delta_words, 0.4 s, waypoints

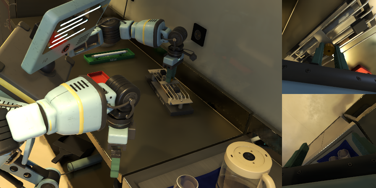R 3 670 741, 0 100 0, -1 0 100, 110. L 220 791 1431, 0 100 0, -54 0 -84, 25. Base. Camera 881, 6 53 85, 99 -11 0

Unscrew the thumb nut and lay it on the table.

R right 0 L up 3 near 1 ccw 49 close 6 B500500500
